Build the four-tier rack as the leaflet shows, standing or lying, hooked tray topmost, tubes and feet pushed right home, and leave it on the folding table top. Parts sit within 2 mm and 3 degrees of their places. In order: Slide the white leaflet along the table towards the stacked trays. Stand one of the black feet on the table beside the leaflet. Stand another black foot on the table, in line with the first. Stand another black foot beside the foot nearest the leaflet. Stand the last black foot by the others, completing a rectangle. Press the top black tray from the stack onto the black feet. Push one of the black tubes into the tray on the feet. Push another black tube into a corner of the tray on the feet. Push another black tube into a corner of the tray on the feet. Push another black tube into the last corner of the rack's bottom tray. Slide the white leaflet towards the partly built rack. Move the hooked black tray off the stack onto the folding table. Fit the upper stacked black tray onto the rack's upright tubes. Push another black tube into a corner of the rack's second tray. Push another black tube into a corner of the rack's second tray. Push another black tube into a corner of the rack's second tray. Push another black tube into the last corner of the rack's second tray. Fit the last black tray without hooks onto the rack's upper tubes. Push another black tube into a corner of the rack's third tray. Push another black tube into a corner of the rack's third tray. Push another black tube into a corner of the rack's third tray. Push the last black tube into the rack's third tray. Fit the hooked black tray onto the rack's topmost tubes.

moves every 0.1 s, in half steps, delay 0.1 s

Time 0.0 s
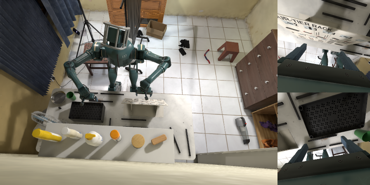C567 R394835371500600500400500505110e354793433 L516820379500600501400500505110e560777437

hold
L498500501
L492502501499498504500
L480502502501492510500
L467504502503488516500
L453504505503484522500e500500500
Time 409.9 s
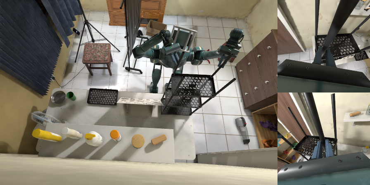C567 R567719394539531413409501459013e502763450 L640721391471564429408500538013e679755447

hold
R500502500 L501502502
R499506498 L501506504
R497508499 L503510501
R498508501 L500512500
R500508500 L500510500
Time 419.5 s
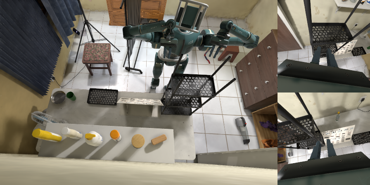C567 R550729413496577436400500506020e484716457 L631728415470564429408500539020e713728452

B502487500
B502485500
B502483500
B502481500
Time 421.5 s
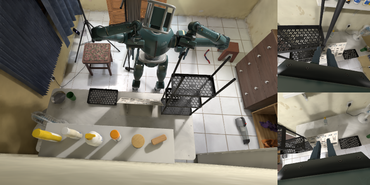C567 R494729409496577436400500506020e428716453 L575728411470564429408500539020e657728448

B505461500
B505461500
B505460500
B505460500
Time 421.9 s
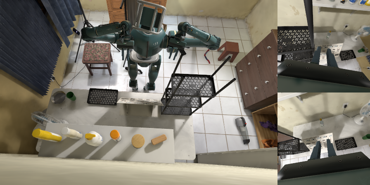C567 R476729408497577436400500506020e410716452 L558728410470564429408500539020e640728447

B505460500
B505460500
B505460500
B505460500
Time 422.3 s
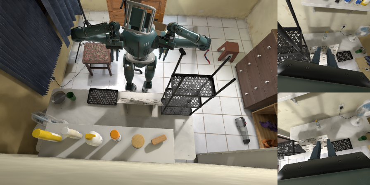C567 R458729406497577436400500506020e392716450 L540728409470564429408500539020e622728446

B504461500
B504461500
B505462500
B505462500
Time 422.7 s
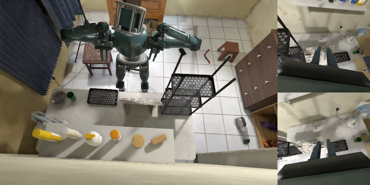C567 R441729405497577436400500506020e375716449 L522728407470564429408500539020e604728444

B505463500
B505464501
B504465501
B504466500
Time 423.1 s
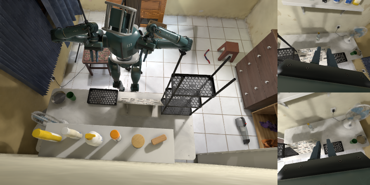C567 R424729404497577436400500505020e358716448 L505728406471564429408500538020e588728443

B504467500
B504468500
B504469500
B504471500
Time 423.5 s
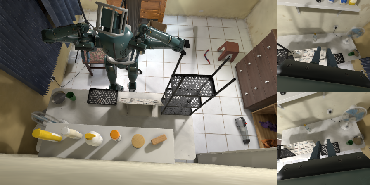C567 R410729403497577436400500505020e344716447 L491728405471564429408500538020e573728442

B503473500
B503474500
B503475500
B503477500
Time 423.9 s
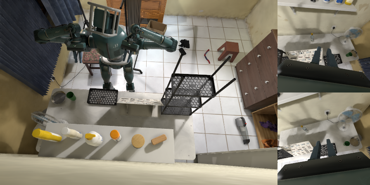C567 R397729402497577436400500505020e331716446 L479728404471564429408500538020e560728441

B503479500
B502481500
B502482500
B502484500
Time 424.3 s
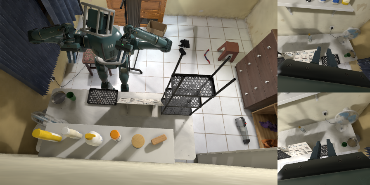C567 R388729401497577436400500505020e322716445 L469728403471564429408500538020e551728441

B502486500
B501489500
B501490500
B501492500
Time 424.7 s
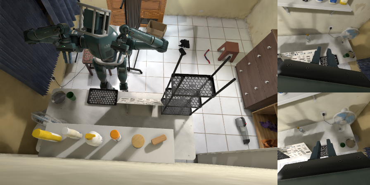C567 R381729401497577436400500505020e315716445 L462728403471564429408500538020e545728440

B501494500
B501496500
hold
hold
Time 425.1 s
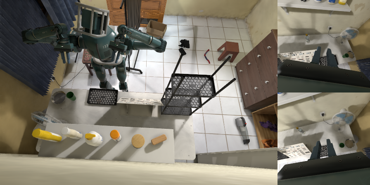C567 R378729401497577436400500505020e312716444 L460728403471564429408500538020e542728440

R500524487 L477510487
R497550472 L450522474
R491572461 L429538462502498499500
R491582459 L424550460502496499500
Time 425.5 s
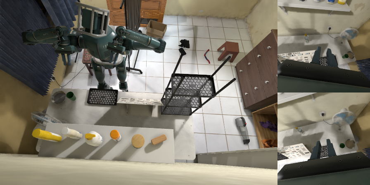C567 R379734398496577436400500505020e311718443 L455730400471564429408500538020e538726436

R494588462 L427562463502494499500
R495592466e483538487 L434574467502494499500e444484451
R494592470e484536490 L442582471503494501500
R494592475e487538487 L450588474503494501500
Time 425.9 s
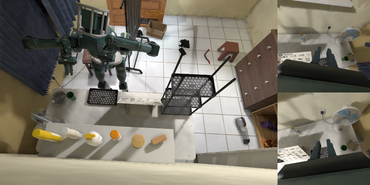C567 R377753389496577436400500505020e307727439 L439744392475566429406500534020e526721425

R495594478e489540485 L460592480503494501500
R494594481e489540487 L467598483504494499500
R493594485 L475600487504492499500
R494596489 L480602490503492501500
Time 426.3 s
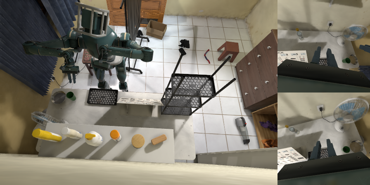C567 R375774384496577436400500505020e305735436 L429764387478568430404500529020e515724414

R496596493 L487602494503494501500
R495596497 L494604496504494499500e467542463
R494596502 L499604498504494499500e469542468
R494598506 L503606501504494499500
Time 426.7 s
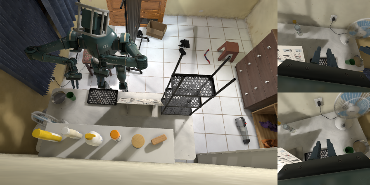C567 R374795382497577436400500505020e304746432 L426787385483570431403499524020e506732405

R495598510e499546490 L506606504504494499500
R494596515e503546491 L510604505503494501500
R495596518e501552491 L515604508503494501500
R494594521e505552490 L518604509504494499500
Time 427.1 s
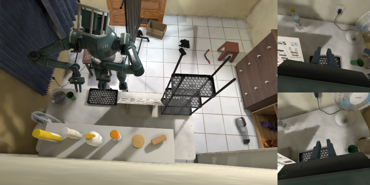C567 R373817384497577436400500505020e303756430 L427811386486572432402499519020e501745399

R495594525 L520604510504494499500
R497592528 L523602512502494499500
R495592531e508556498 L526602515502496499500e496566499
R497590535 L526600517504496499500e496562501
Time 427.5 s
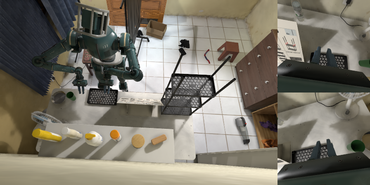C567 R372838390496577436400500505020e305769428 L432834388490573432401500514020e498762396

R497590537e504570513 L528600514504494501500e512578511
R496590539 L530600515503494501500e534602527
R497590541e506570525 L533600519502496499500e548612543
R499586540e507568529 L535596518502496499500e552604555
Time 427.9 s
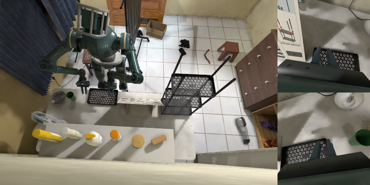C567 R371858398496577436400500506020e306783430 L438856391493575434401499510020e501780399

R497580537e511556522 L533588517502494499500e540580550
R499574528499500498500e516546511 L530580515502496499500e523556539
R501556516e515532506 L520558510503498501500e516538529
R499538509500500500500e511520503 L515540508502498499500e515530527
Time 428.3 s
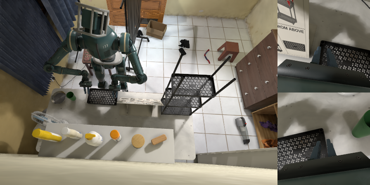C567 R371876405496577436400500506020e309796435 L445876395495576435400500507020e509798409

R499520504 L508522504502498499500e508520518
R501510502 L503510501
hold
hold
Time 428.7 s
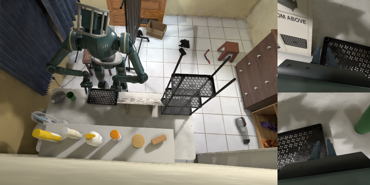C567 R371882406496577436400500506020e311799435 L447882396496576436400500506020e511803413

hold
R498510494 L503514497
R495522491 L505528496
R496530495500502500500 L504534499
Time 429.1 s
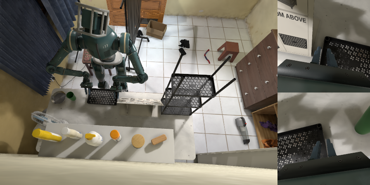C567 R371884406497577436400500505020e311799435 L448884395496576436400500506020e511803413

R500532500 L500534500
R501528502 L500528500
R500520500 L500518500e491506499
L500510500
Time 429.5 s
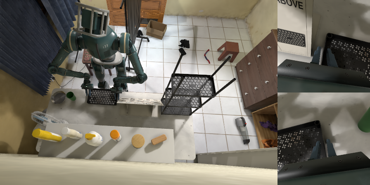C567 R370890405496577436400500506020e313803435 L448891395496576436400500506020e510806415

R500502500
hold
R500500500500500500480 L500500500500500500480
hold
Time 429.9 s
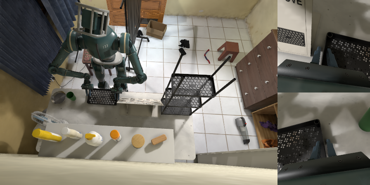C567 R370891405496577436400500506020e313803435 L448892395496576436400500506020e509807415

hold
hold
hold
hold
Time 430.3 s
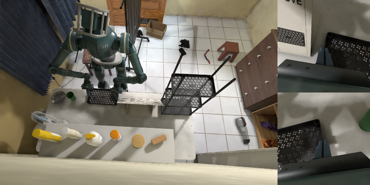C567 R370891405496577436400500506003e314803435 L448892395496576436400500506003e509807415

R499462498e489478493 L500462500
R497426497e475458494 L499424498
R494416489e468452500 L496414489
R491416478e469450502 L495416478
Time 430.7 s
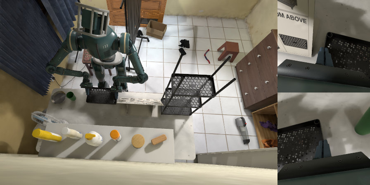C567 R370880405496577436400500506002e311799435 L448881395496577436400500506003e511803413

R489408466e470442499 L491410467
R487402460e471436501 L491402461
R486398458e470434506 L491398459
R486400458e471436509 L491400461
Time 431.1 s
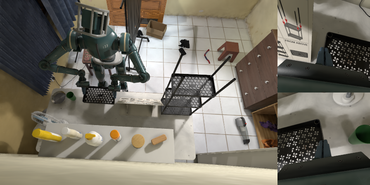C567 R368860398497577436400500506002e304786435 L446860388496577436400500506003e515791408

R486398458e475438513 L492398463
R487398460e479440513 L492396463500500500500
R488396462501500502500e483442514 L493396465
R488396464e489444512 L493396466
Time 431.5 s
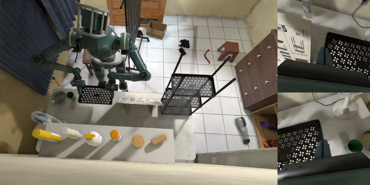C567 R366837389497577436400501505002e299772437 L443838379496577436400500506003e517777405

R491396467e489448510 L496396468
R491394467e493450511 L496396470e507466502
R492394469e497452509 L496394470500500500500e503438501
R493394471e498456507 L497394472e503422503
